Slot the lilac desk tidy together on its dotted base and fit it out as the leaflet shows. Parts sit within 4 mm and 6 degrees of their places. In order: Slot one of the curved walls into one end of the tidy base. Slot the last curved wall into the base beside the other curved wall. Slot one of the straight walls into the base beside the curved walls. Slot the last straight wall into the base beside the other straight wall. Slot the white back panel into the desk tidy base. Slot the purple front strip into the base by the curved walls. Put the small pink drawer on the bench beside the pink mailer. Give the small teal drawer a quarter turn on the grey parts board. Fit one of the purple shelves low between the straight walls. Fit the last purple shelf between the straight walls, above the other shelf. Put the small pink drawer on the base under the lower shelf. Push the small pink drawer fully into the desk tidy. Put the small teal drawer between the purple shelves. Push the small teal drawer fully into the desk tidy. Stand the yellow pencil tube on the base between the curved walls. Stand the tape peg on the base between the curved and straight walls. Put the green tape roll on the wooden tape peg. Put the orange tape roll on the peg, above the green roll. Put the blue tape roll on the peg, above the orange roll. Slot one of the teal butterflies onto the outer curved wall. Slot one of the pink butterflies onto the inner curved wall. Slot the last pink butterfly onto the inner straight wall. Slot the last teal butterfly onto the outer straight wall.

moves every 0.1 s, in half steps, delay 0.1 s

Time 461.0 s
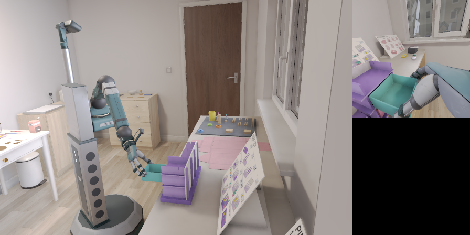C516 R458633511570569481476496403088t515491624i521595627m504594625e393543608

hold
R500500497502500501500
R501498496504502501500
R503498495504502501500
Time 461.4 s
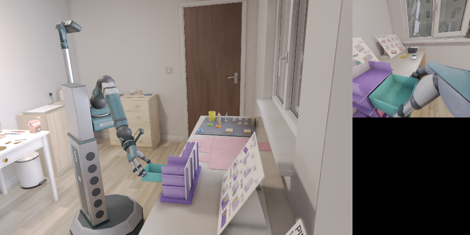C516 R458633510570569481476497403088t515491624i521595627m504594625e393544608

R507498497
R510500497502500501500
R507500497
R503500500500500500500
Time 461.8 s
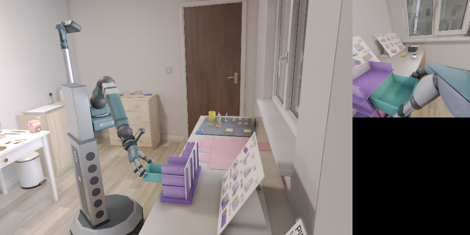C516 R460633510569570482476499403088t515491624i521595627m504594625e394544608

Rt501514503i499495500m500491500
hold
hold
R511500498
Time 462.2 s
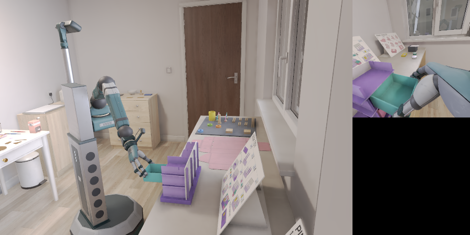C516 R460633510569570482476499403088t516491624i520595626m504594626e394545608

R525500493501498498500
R534500490
R534500490501498498500t498513502
R534500490500498497500
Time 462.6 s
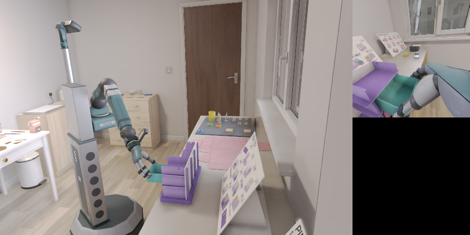C516 R465633508570569484477500403088t516492624i520595626m504594626e396548607

R533502492
R534500490500498500500
R531500490500498500500
R521500495
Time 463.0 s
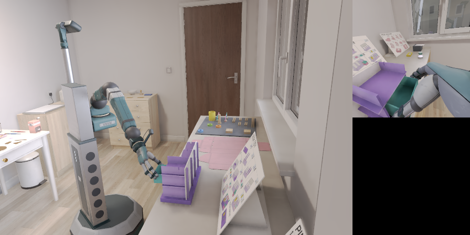C516 R473633506571569486479501402087t514492624i520595626m504594626e399553606

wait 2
R500500500500500500500
R500502500t500509502i500496501m501492500
Rt500503501i500499500m500497500
R500502500t500499500i500501500m500501500
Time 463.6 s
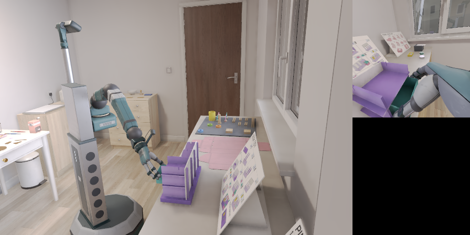C516 R475634505571569486480501402087t514492624i520595626m504594626e400556606

Rt500498500i500503500m500503500
Rt500497499i500504500m500505500
Rt500491496i500511496m500516498
Rt501493496m500513498
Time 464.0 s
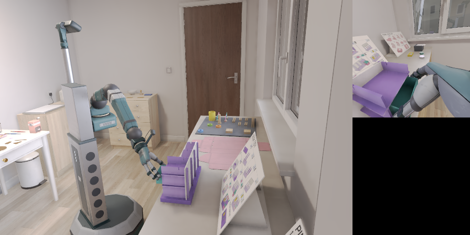C516 R475634505571569486480501402095t514488623i520599626m504598626e400556606

Rt501498499i501506497m500507498
R499500502t500502501
R490500503t500502501i501505498
R479498505500502500500
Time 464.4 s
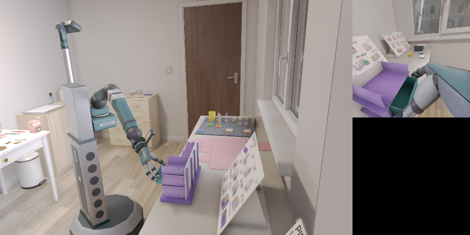C516 R474634505571569486480501402096t515484621i521604625m504609623e400556606

R473498508499502502500
R473498508
R475500507499502502500i500504498
R477500505
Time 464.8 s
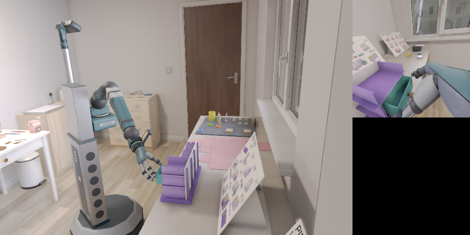C516 R469634507571569485479500402096t515485621i521605624m504609623e398552606

hold
R494500501
R500500500
Rt500511503i500488501m500489502
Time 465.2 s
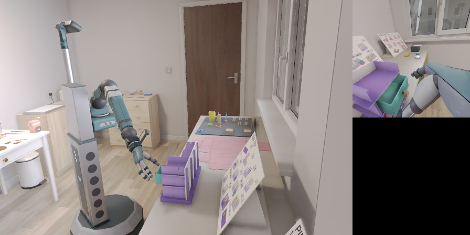C516 R466634507570569484478499402096t515485621i521605625m504609623e396550607

hold
Ri500488500m500491501
Rt500504501i500491499m500487500
Rt500511500i500489500m500488500
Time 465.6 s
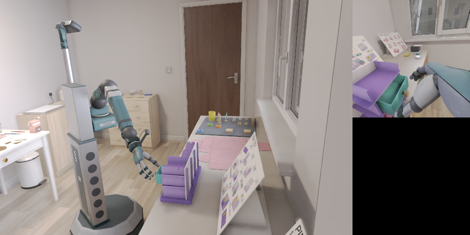C516 R466634507570569484478499402084t515495624i521591626m504598625e396550607

Rt500513500i500488500m500488500
Rt500511500i500495500m500488500
Rt500511500i500495500m500489500
Rt500510500m500495500
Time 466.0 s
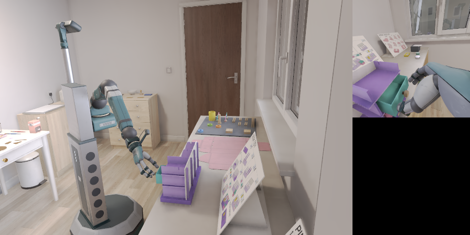C516 R466634507570569484478499402057t515508624i521579625m504581625e396550607

Rt500501500m501500500
Rt500505500i500494500m500497500
Rt500501500i500498500m500499500
Rt500508499i500496499m500497499
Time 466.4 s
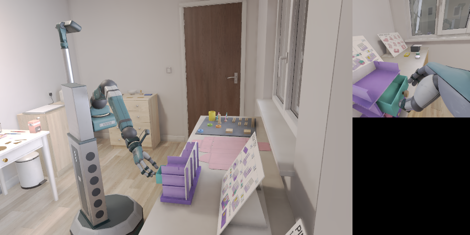C516 R466634507570569484478499402045t515515625i521574625m504577625e396550607

Rt500501500i500503500m499500500
hold
hold
R512502501500498500500
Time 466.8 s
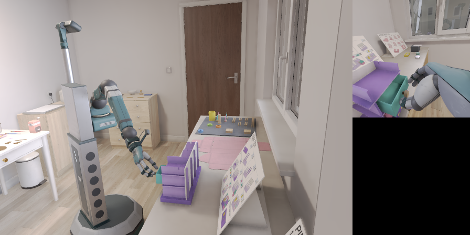C516 R466634507570569484478499402043t515518624i521576625m504576625e396550607

R523504499m501500500
R528506498500496500500
R527508500
R526504499500496500500
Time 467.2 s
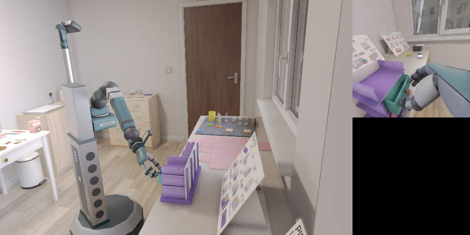C516 R470635507570569485480500402044t515517624i521576625m504576625e398552606

R523504499
R520502499
R516500499500498500500
R508500499
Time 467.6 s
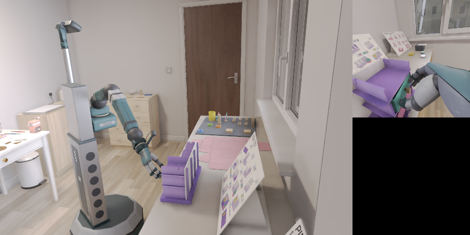C516 R476636507571569487482500402044t515517624i521576625m504576625e400556606

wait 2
Ri501500500
hold
R501498498
hold
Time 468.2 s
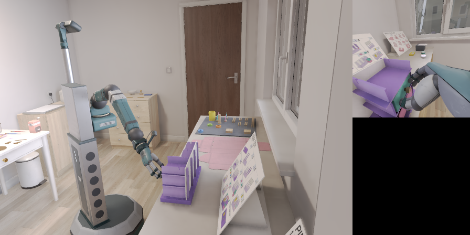C516 R476636507571570487482500402044t515517624i521576625m504576625e401557606

hold
Ri500501500
hold
R499500502
R487500505
R473500508499502502500
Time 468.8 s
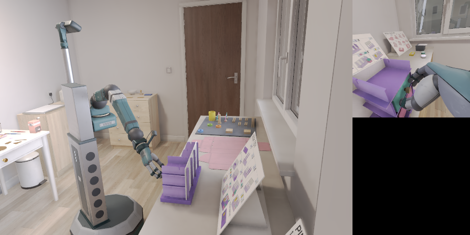C516 R476636507570570487482500402044t515517624i521576625m504576625e401557606

R467500508
R470498508499502502500
R482500504
R494500501
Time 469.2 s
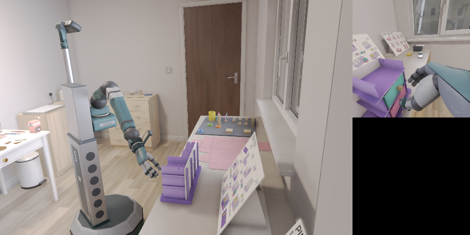C516 R469636508570570485481498402044t515517624i521577625m504576625e398552607

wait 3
Rt500497501i499504501m500496498
Rt500488501i498511501m500480487
Rt500480500i496521500m501473471
Rt500479499i495521499m502475459
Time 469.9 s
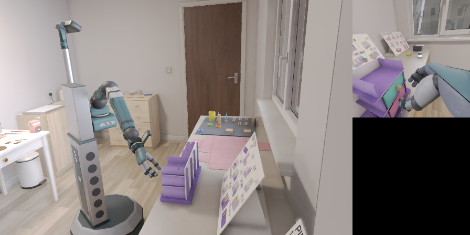C516 R469636508569570485481498402047t515513625i520582626m504568621e398551607

Rt500485498m502488466
Rt500490498i498508498m500498484
Rm500499492
hold
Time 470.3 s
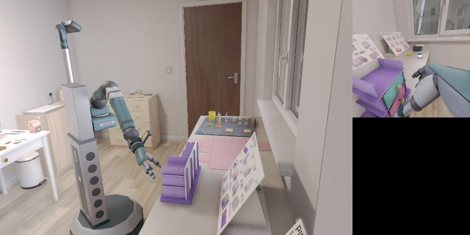C516 R469636508569570485481498402068t515491624i516603624m506544578e398552607

hold
R499492502498496506500t500505501i500495501
R496482502495490514500t500511501i500489501
R495474504493486520500t500508501i500492501
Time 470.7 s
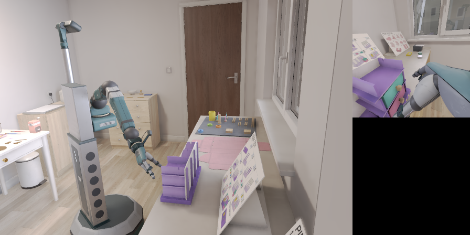C516 R469635508568572486482498402069t515490624i515604624m506543574e398551607

R495470504493484524500t500505500i500494500
R495468504491482526500t500501500
R494468505491480526500t500505501i500493501m500500499
R495466507491480526500t500503500i500499500m500501500
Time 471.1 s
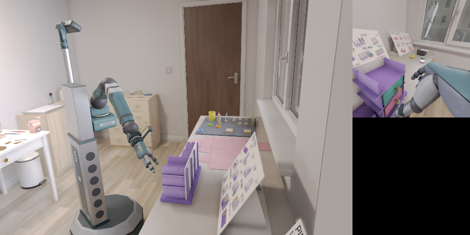C516 R467630509557582489495490401055t515499624i516593625m506543574e397546608

R497466505491478526500t500505500i500495500
R497468505491478526500t500508500i500492500m500500497
R495468504491478526500t500499500i500502500m500500501
R494468505493478524500m500500501
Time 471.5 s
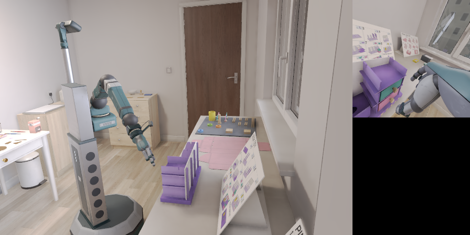C516 R466623510541591491513484402045t515505625i516587626m506544573e395542610

R495468507494478525500
R497468505493478524500
R495470507493478524500
R495470507494478523500
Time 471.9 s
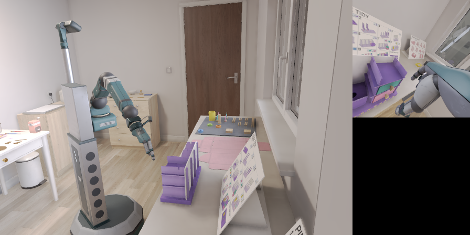C516 R464616511525596491532483407051t515502625i515592626m506544574e395539612

R497470505494478523500
R497476505494482518500
R498482503496486512500
hold
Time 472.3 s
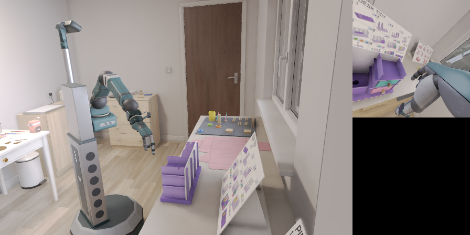C516 R462610513510599489549485414051t515502625i515592625m506544574e394537613

R499498502500498503500
hold
hold
hold
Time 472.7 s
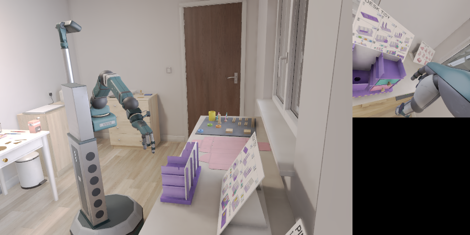C516 R462609513507599489553487416051t515502625i515592625m506544574e394537613

B504500504
B511500512
R503500502 B520500521
R505500503 B528501529
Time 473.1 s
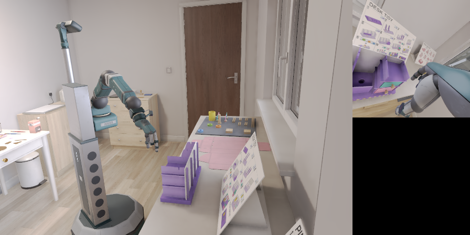C516 R468609518508599489554487417051t515502625i515592625m506544574e397537615

B535501536
B541502542
R499498502 B548502549
R502498504 B554503555
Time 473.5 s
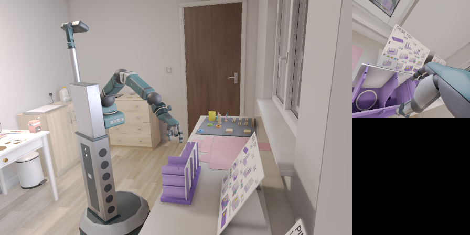C516 R497609545509599490564487424051t515502625i515592625m506544574e413537631

B559503560
R500500503 B563504565
B566504568
B568504569
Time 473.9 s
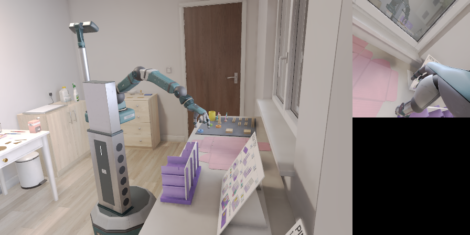C516 R536609595511599492577487438051t515502625i515592625m506544574e436537662

B570505571
B571505573
R500498503 B570505571
B568504569
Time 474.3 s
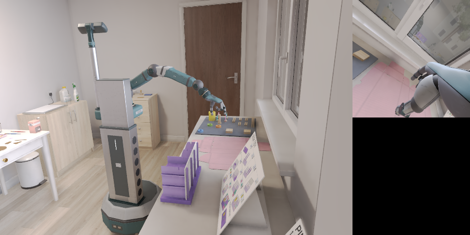C516 R568609661512599494589487456051t515502625i515592625m506544574e455537704

B565504566
B562504563
B557504559
R498500499 B552503553
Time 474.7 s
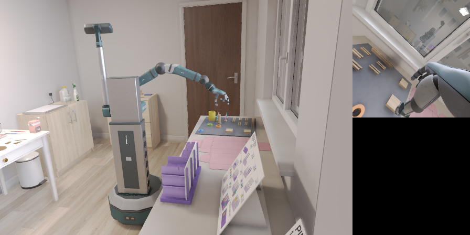C516 R584609726513599497596487475051t515502625i515592625m506544574e465537747

B547503546
B540502540
B533502533
R500500497 B526501525
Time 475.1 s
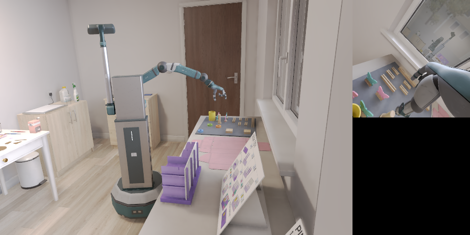C516 R587609773513599499599487489051t515502625i515592625m506544574e466537779

B518501517
R501500496 B510501510
hold
hold
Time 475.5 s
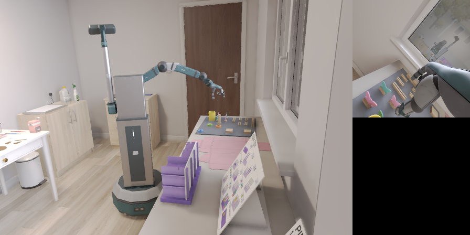C516 R586609787513599499599487493051t515502625i516592625m506544574e466537791

hold
hold
hold
hold
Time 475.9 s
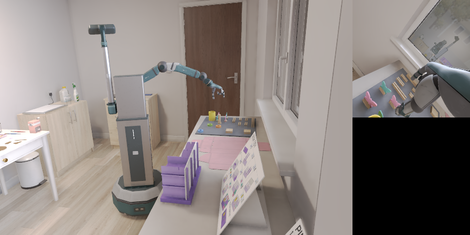C516 R586609787513599499599487493051t515502625i516592625m506544574e466537791

hold
R488518499 B500500500
R476538500
R466554500
